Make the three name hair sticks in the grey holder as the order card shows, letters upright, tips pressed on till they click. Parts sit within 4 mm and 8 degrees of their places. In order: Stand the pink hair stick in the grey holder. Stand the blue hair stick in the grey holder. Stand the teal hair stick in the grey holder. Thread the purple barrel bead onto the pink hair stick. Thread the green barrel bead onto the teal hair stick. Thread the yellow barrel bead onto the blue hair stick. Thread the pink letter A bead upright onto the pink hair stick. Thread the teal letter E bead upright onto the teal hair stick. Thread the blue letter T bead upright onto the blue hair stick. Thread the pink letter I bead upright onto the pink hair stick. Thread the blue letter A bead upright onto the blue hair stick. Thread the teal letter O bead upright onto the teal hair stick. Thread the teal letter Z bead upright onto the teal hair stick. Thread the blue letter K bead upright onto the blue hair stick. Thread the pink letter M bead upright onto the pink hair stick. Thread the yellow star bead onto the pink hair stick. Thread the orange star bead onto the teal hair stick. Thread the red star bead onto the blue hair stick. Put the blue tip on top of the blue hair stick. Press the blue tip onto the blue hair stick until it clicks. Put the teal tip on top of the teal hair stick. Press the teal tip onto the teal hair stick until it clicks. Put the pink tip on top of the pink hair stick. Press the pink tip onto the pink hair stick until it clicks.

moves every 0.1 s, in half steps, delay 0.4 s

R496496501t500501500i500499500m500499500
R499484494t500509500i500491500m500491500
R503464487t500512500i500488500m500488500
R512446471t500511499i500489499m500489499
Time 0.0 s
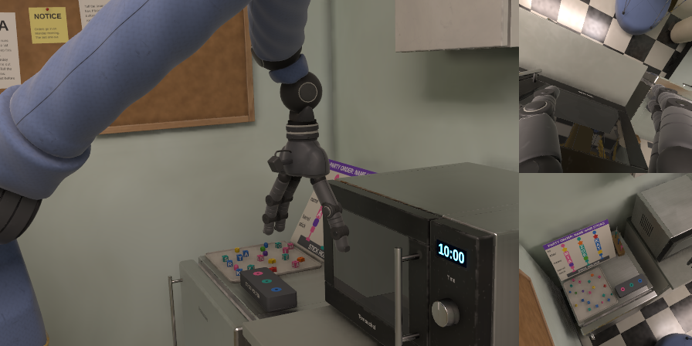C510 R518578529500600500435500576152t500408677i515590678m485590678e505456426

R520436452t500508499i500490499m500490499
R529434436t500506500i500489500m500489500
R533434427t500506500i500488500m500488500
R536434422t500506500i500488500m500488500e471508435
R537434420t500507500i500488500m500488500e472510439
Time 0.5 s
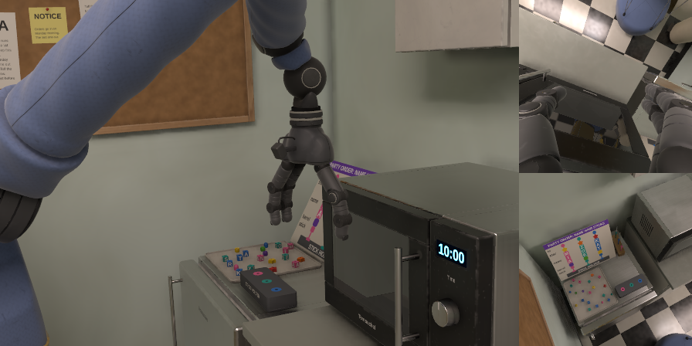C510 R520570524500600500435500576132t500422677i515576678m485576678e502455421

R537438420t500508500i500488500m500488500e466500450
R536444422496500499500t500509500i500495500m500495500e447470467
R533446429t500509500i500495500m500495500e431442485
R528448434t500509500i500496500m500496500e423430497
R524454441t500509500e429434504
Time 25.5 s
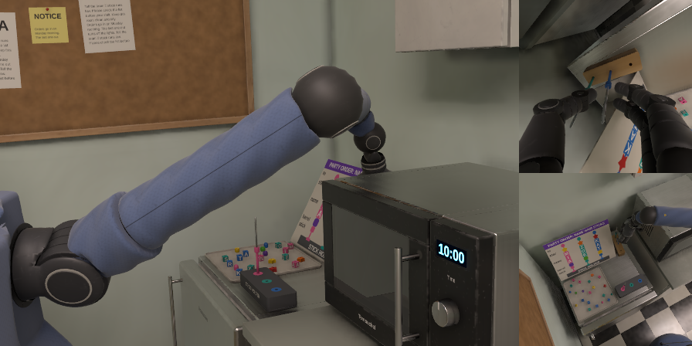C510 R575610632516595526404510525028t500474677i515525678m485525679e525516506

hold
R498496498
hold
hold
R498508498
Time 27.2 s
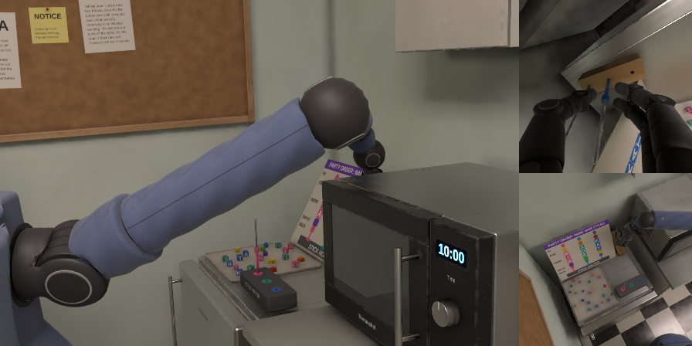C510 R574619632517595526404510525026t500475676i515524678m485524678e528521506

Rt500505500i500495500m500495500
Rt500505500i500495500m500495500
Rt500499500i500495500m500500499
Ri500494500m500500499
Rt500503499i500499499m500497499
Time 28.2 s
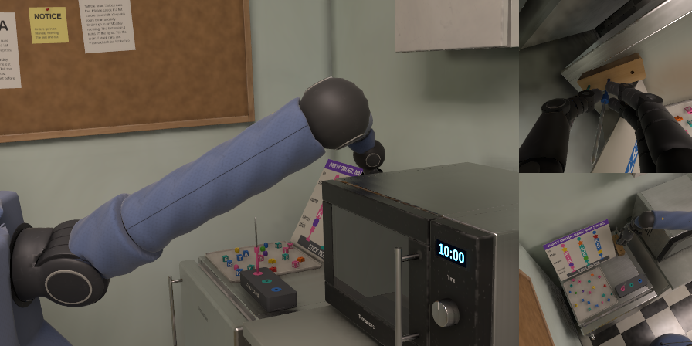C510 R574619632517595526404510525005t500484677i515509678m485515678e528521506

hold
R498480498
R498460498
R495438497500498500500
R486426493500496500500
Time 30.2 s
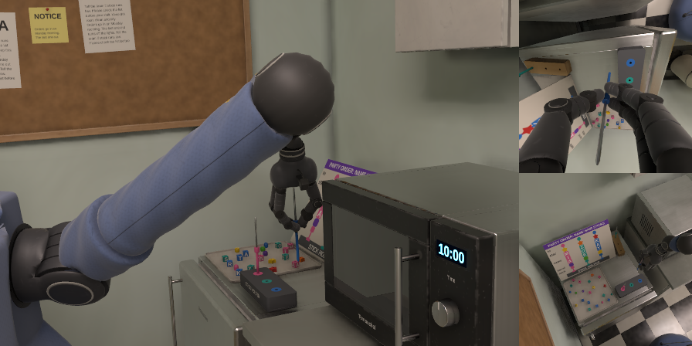C510 R515595609504595531403510480001t500487676i515507676m485514679e509510474

R492512500
R496506501
hold
R498500498
hold
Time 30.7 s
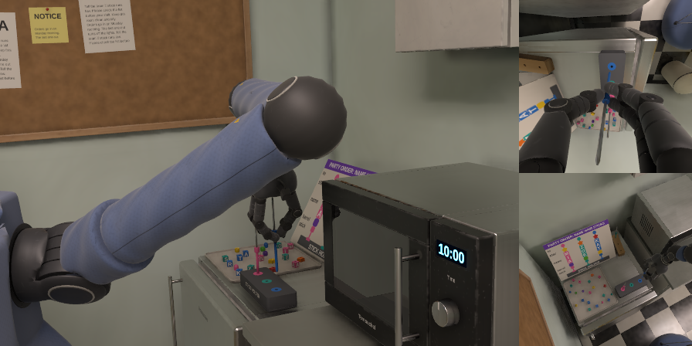C510 R505600605501595530404510473001t500487676i515507676m485514679e513519469

hold
hold
R494512501
R494524501
R496528501
R496526501
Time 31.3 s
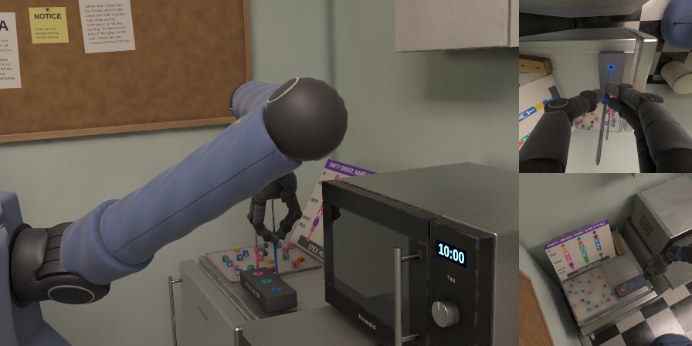C510 R505601605501595530404509473001t500487676i515507676m485514679e513519470

R496518501
R498512498
R498506498
R498502498
hold
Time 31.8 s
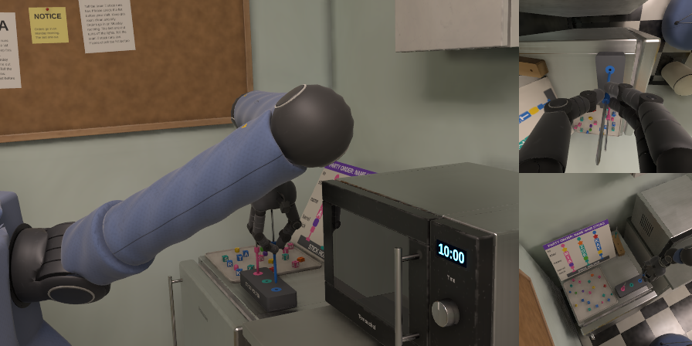C510 R504607605500595530404509473001t500487676i515507676m485514679e516522471

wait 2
R498500498
R500504498t500505498m500491496
R500504498
R498504500
hold
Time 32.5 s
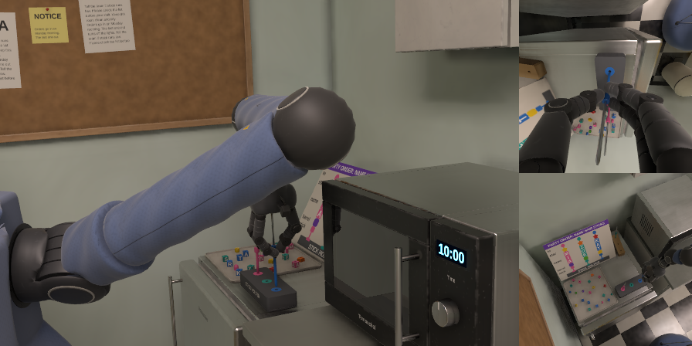C510 R504609605501595530404509473001t500487676i515507676m485514679e516523471

R498502498
R498502498
R498502500
R498500500
hold
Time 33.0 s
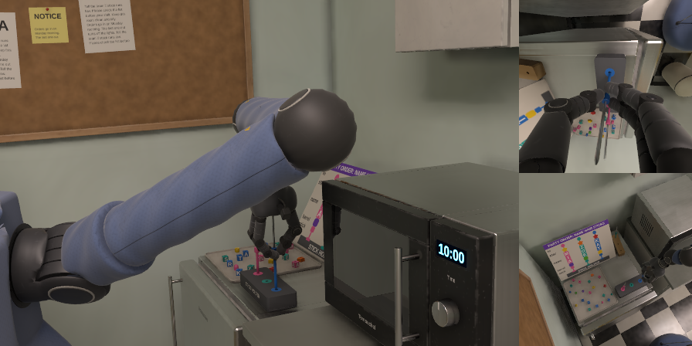C510 R504611605501595530404509473001t500487676i515507676m485514679e517523471

hold
R498514498
R498530498
R500532498
R500524498t500503499m500494498
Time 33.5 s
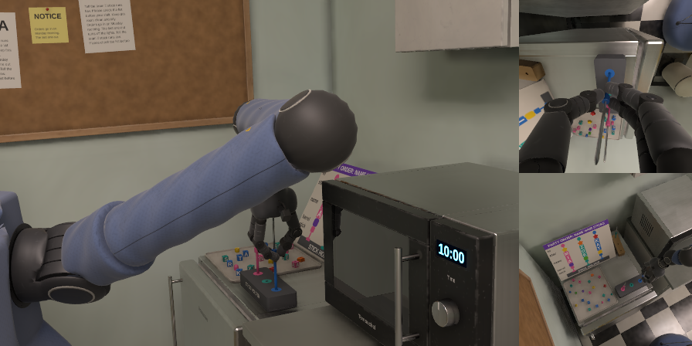C510 R504612605501595530404509473001t500487676i515507676m485514679e517524471

R498512498t500501499m500498499
Rt500499500i500501500m500501500
Rt500498500i500503500m500502500
Rt500497500i500504500m500503500
Rt500496500i500505500m500504500
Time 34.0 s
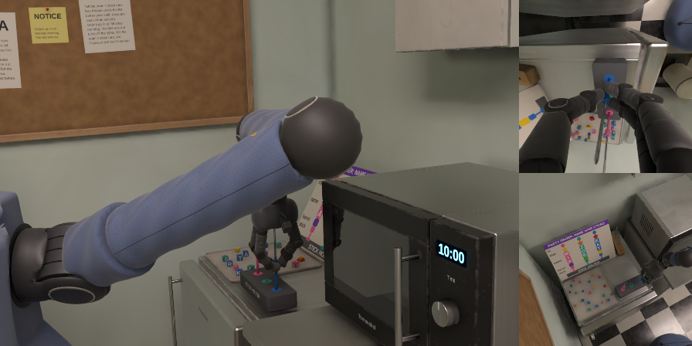C510 R505619605500595530404509473002t500486677i515507676m485514679e519527471

Rt500490500i500513501m500509499
Ri500513502m500507500
Rm500504500
Ri500505501m500501500
hold
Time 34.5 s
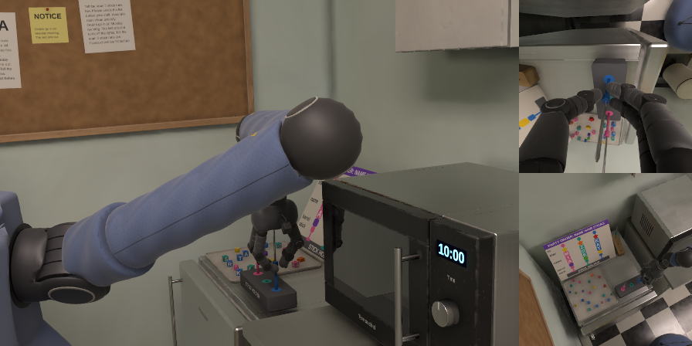C510 R505619604501595530404509473011t500482677i515512676m485519679e519527471

hold
hold
R498472500
R498442500
R498416498
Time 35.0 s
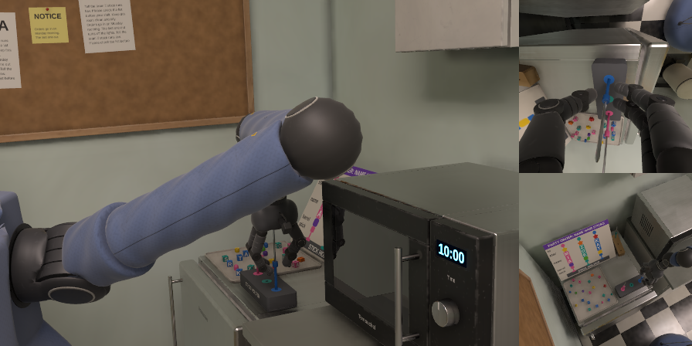C510 R505619604501595530404509473027t500474677i515524678m485524678e519527471

R498400500
R507392505500502500500
R523398511500504500500
R558428522502510500500
R592462535503514497500
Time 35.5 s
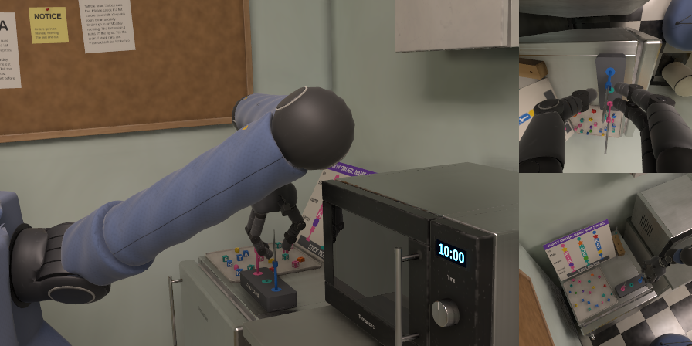C510 R505605604501595530404509473027t500474677i515524678m485524678e516523470

R612486541503518497500
R612494541503520497500e515492542
R612496541505524495500
R609494539506524492500
R611496539506524492500
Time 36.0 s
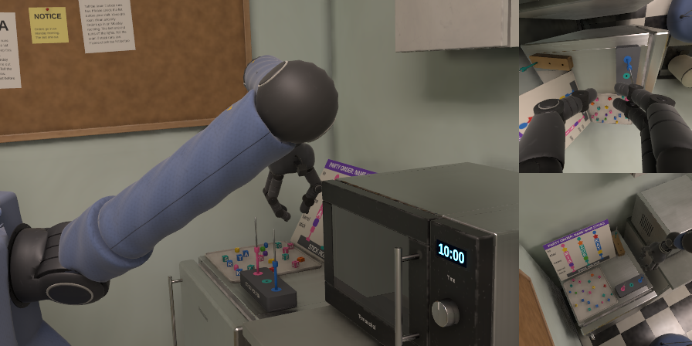C510 R519586610504595531402510481027t500474677i515524678m485524678e511513473

R611500539507526494500
R611502539507526494500
R611504539509524494500
R609506537509522494500
R604508534507518494500
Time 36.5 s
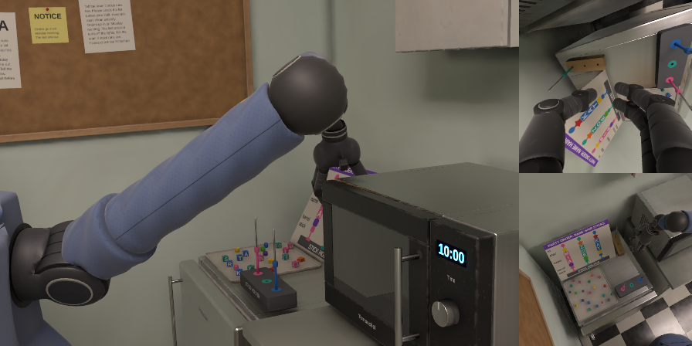C510 R550586621513593533401513502027t500474677i515524678m485524678e515512484

R591512531505514495500
R573516525505512495500
R544526515505508495500
R517530504
R504520499502502498500
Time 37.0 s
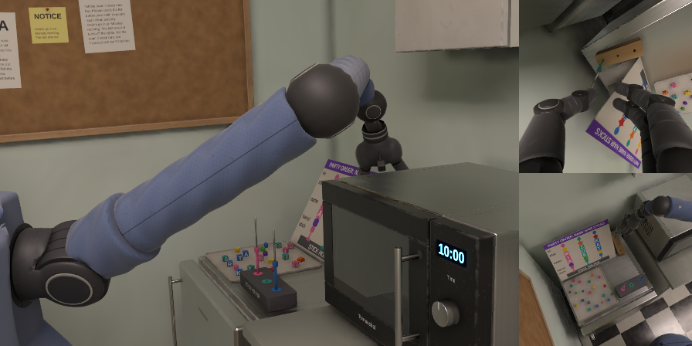C510 R579587632521591535403514521027t500474677i515524678m485524678e522515497

R498504498
hold
hold
R499520496
R499544496
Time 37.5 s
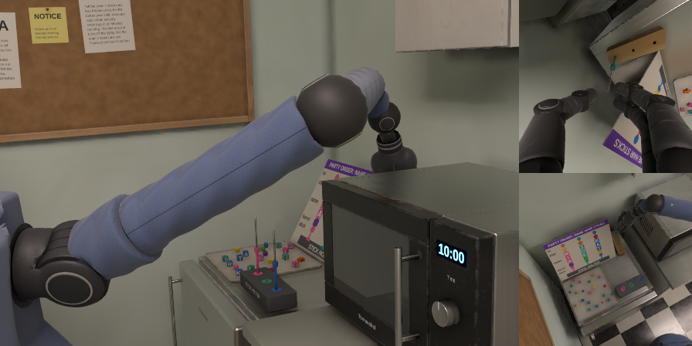C510 R588594635524590536405515526027t500474677i515524678m485524678e526519502

R499562496
R500566498
R498560498
R497546497
R495528497
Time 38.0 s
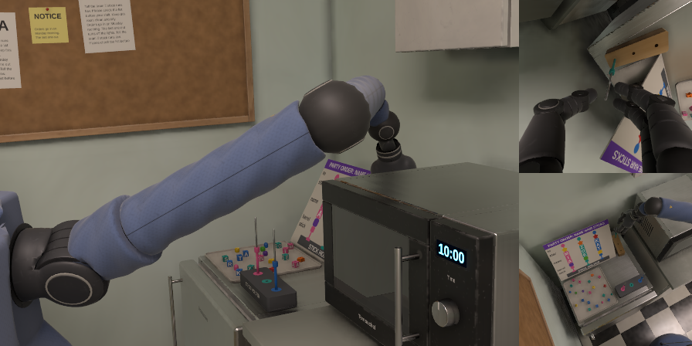C510 R588598635525590536405516526027t500474677i515524678m485524678e527522502

R496514499
R498506498
hold
R499498496
hold
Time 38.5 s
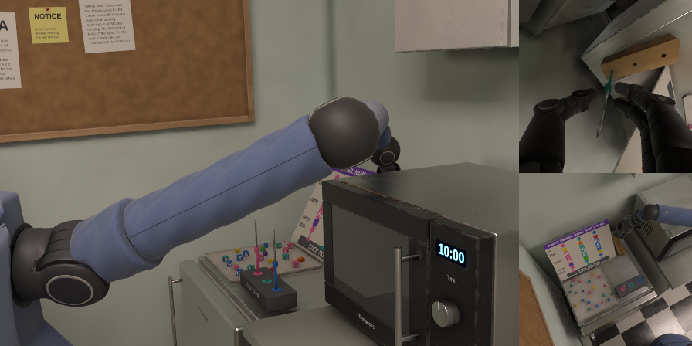C510 R588614635525590536405516526027t500474677i515524678m485524678e530528501

hold
hold
R498508500
R498518502
R498522500
R498518498
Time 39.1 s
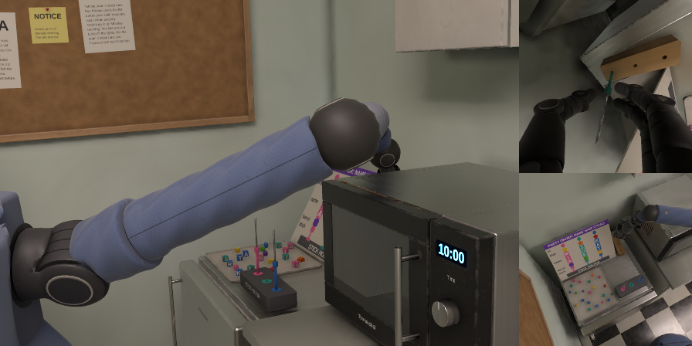C510 R588615635525590536405516526027t500474677i515524678m485524678e531529500

R496508499
hold
R498496498
Rt500504500i500496500m500495500
Rt500505500i500495500
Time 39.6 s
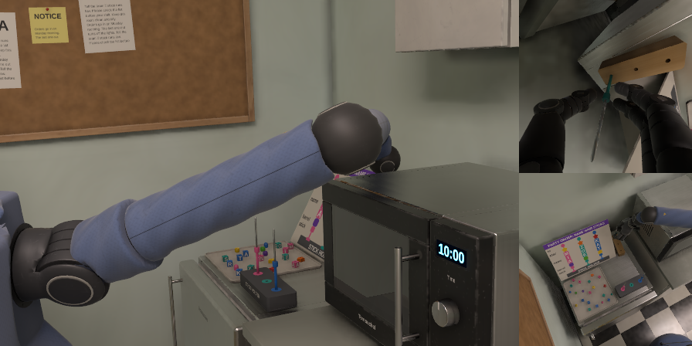C510 R588620635525590536405516526027t500474677i515524678m485524678e532531501

Rt500505500i500495500m500494500
Rt500505500i500495500m500494500
Rt500505500i500495500m500494500
Rt500505500i500495500m500494500
Rt500505500i500495500m500494500
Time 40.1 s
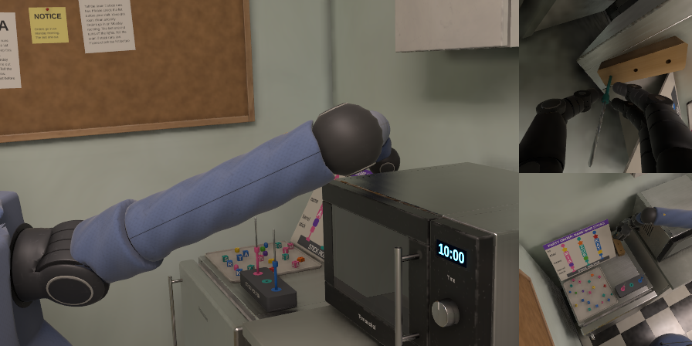C510 R588620635525590536405516526020t500478677i515521678m485520678e532531501

Rt500505500i500495500m500494500
Rt500500499i500495500m500499499
Ri500495500
Rt500504498i500499499m500495498
Rt500507498i500498498m500493498
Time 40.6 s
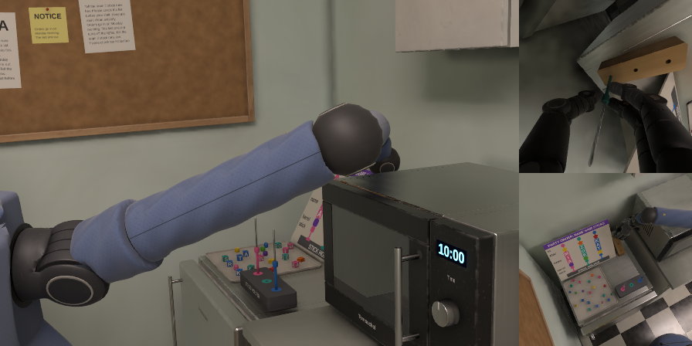C510 R588620635525590536405516526006t500484677i515513678m485513679e532531501

Rt500509498i500497498m500492498
hold
Rm500491497
Rt500506498
Rm500490496
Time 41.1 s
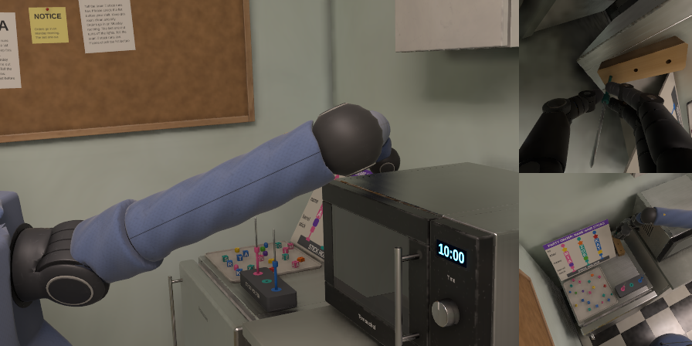C510 R588620635525590536405516526002t500486676i515508677m485513679e532531501

R498494498
R498480498
R497460497
R493438497
R481424496500498500500e484468502
R444434490498492500500
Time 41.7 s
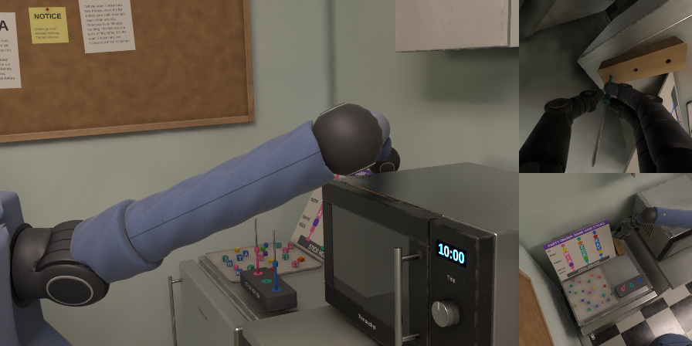C510 R588620635525590536405516526001t500487677i515506676m485514679e532531501

R408448484498486500500
R389462482498482502500
R383472479499480504500
R381480480499478504500
R381482480498478502500
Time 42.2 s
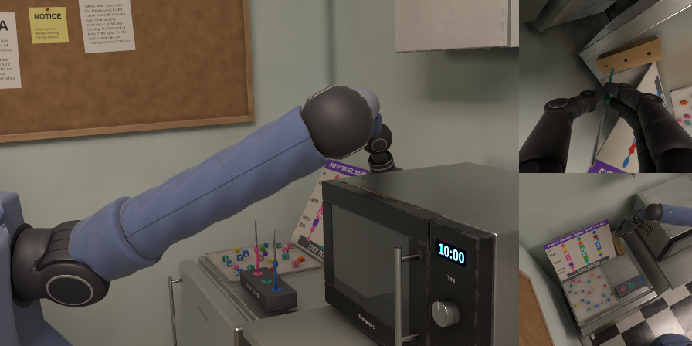C510 R580605634523590537404516522001t500487677i515506676m485514679e528524499

R379484480498476502500
R379484480499476504500
R379486480499476504500
R379488480499476504500
R379490480501478504500
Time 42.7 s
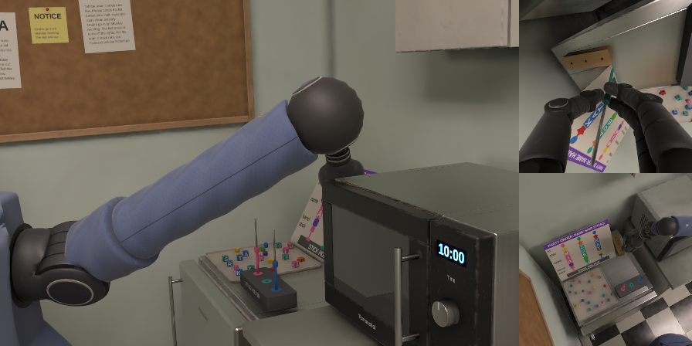C510 R549598629516591539401516504001t500487677i515506676m485514679e522520488

R383492481501480504500
R396498482501482504500e498508482
R411504485501486504500
R436514490501490504500
R459520493
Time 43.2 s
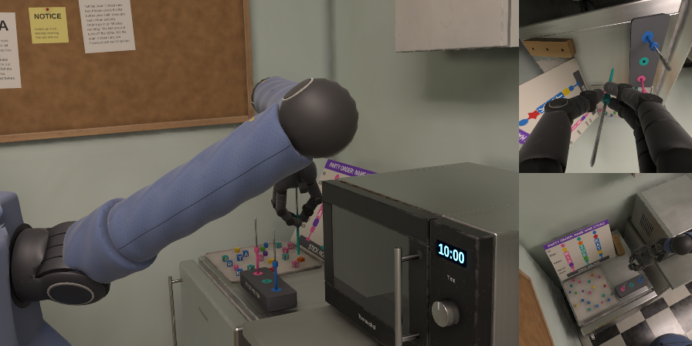C510 R517596623507591542402515484001t500487677i515506676m485514679e519520479

R481518496
R492512500
R496506501
R498504498
R498500498
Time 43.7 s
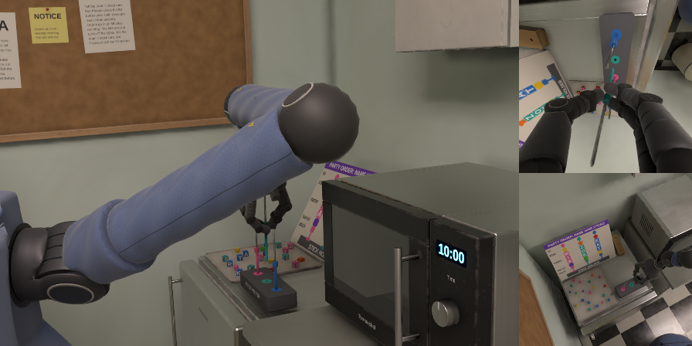C510 R499599620502590543404514475001t500487677i515506676m485514679e519522477

hold
hold
hold
R500512498
R502526498
R500530500
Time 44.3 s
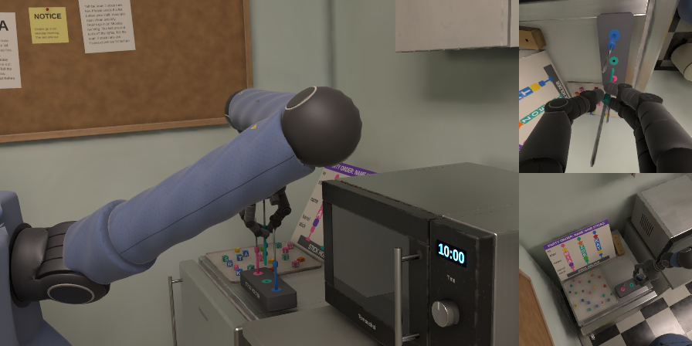C510 R499601620501590543404513475001t500487677i515506676m485514679e520523477

R498526498
R498518498
R498510498
R498504498
R498502498
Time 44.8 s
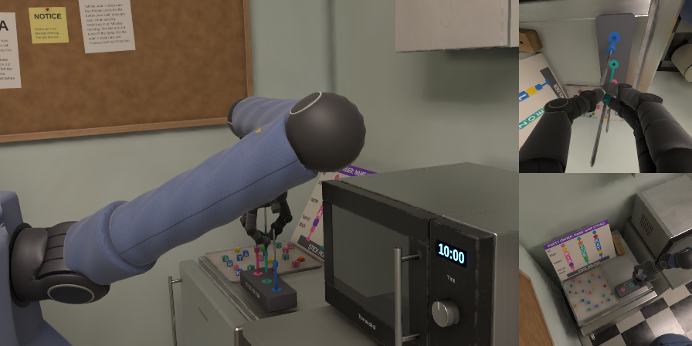C510 R499607621501590543404513475001t500487677i515506676m485514679e521525477

hold
hold
hold
R500500498
R500502498
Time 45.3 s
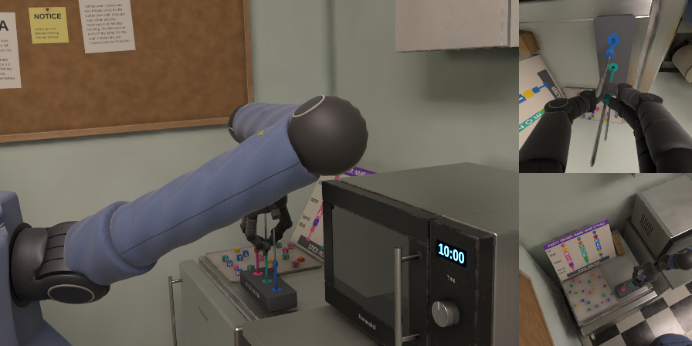C510 R499610620501590543404513475001t500487677i515506676m485514679e522527478

R500502498
R498502500
R498504500
R498504498
R498502498
R498500498
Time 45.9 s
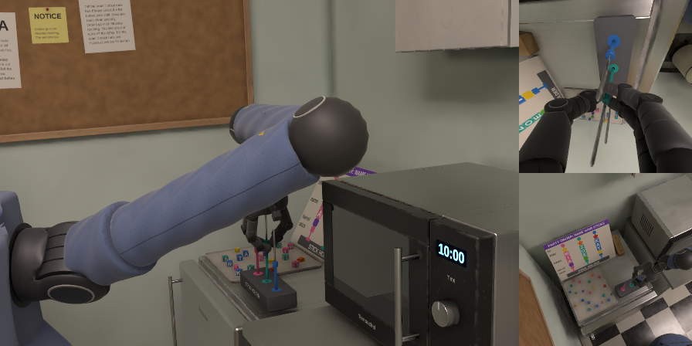C510 R500611620501590543404513475001t500487677i515506676m485514679e522527477

hold
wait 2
R496492501
R496486501
R498484500
R498486500
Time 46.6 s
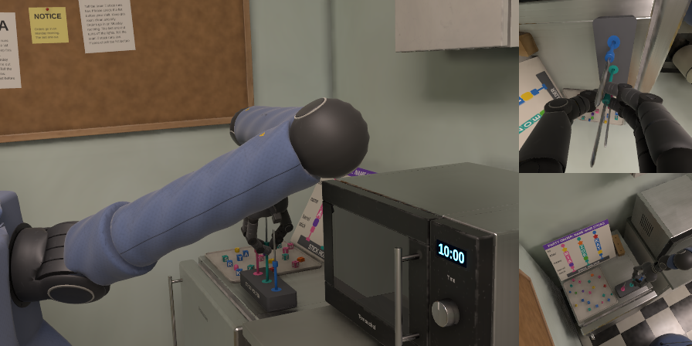C510 R500612620501590543404513475001t500487677i515506676m485514679e522527478

R498492500
R498500500
hold
R498500498
hold
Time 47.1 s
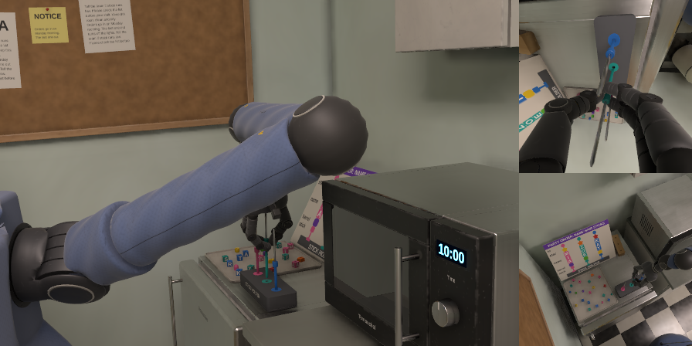C510 R500609620501590543404513475001t500487677i515506676m485514679e522527478

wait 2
R498500498
R498504498
R498506498
R498504500
R498502500
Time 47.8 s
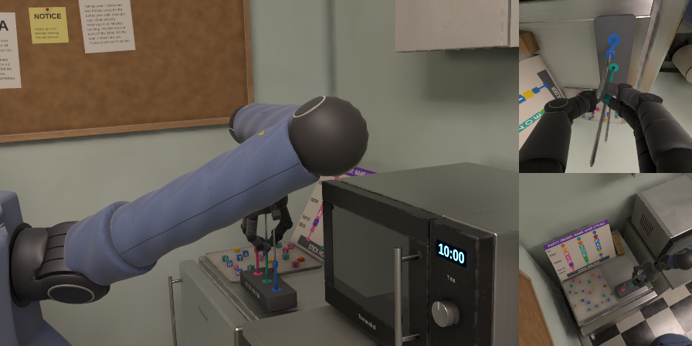C510 R500610620501590543404513475001t500487677i515506676m485514679e522527478

R496502499
R496502499
hold
R498500498
hold
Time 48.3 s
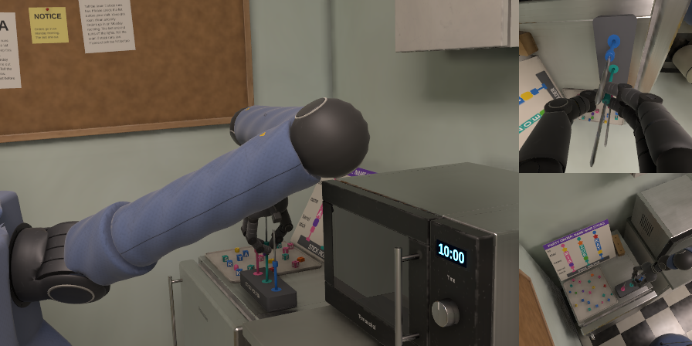C510 R500612620501590543404513475001t500487677i515506676m485514679e523527478

hold
hold
R498512498
R496528499
R496532499
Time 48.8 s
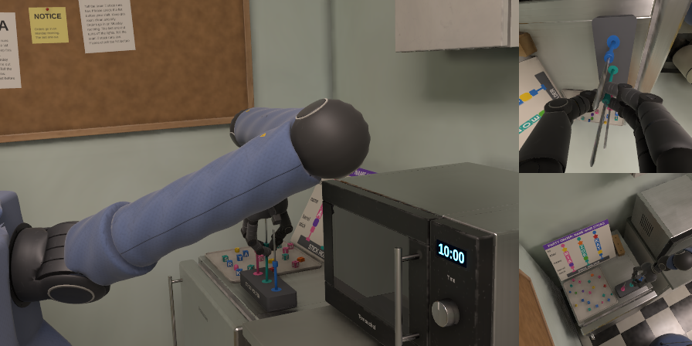C510 R500613620501590543404513475001t500487677i515506676m485514679e523528478

R496524499t500504498m500493497
R498512498t500501499m500497499
Rt500499500i500501500m500501500
R498496498t500498500i500503500m500502500
Rt500497500i500504500m500503500
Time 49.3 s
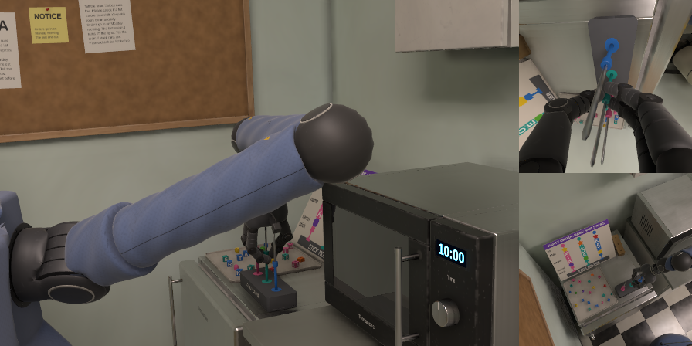C510 R499619620501590543404513475001t500487677i515506676m485514679e524530479

Rt500496500i500505500m500504500
Rt500490500i500514501m500510499
Ri500513502m500508499
Ri500511502
Ri500505501
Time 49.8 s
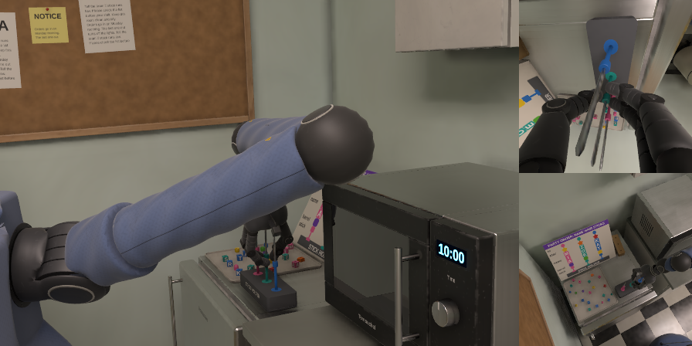C510 R499620620501590543404513475007t500483677i515509676m485516679e525530479

hold
Ri500501500
Ri500501500
hold
hold
R498472500
